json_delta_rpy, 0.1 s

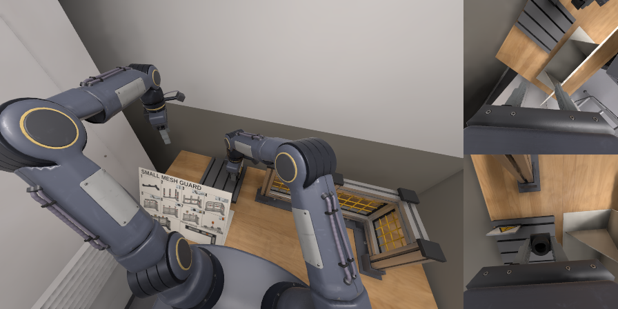R 476 147 191, 0 0 -100, -100 -1 0, 39. L 434 415 400, 0 0 -100, -83 -56 0, 60. Base. Camera 48 26 838, 63 20 -75, 31 -95 0

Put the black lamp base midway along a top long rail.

{"right": {"position": {"x": 0.2, "y": -1.0, "z": 24.1}, "rotation": {"roll": 0.0, "pitch": -0.1, "yaw": 0.5}, "grip": 0.00}}
